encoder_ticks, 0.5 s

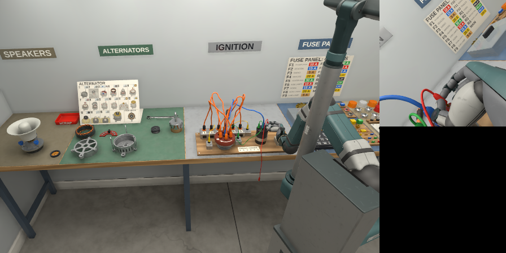R joints -78 65 100 -69 92, 168 678 999, -43 90 -6, 90 42 -8, 0, tips 18 37 106, 19 55 108, 7 45 63. Torso joints 745. Base. Camera -701 -343 1895, 28 76 -58, 93 -36 -2
1158,2783,3189,1259,3090,0,18,37,106,19,55,108,7,45,63,745,0,0,2048

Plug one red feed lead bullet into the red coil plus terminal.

1163,2663,3237,1529,2932,0,20,55,95,23,36,92,7,45,63,745,0,0,2049
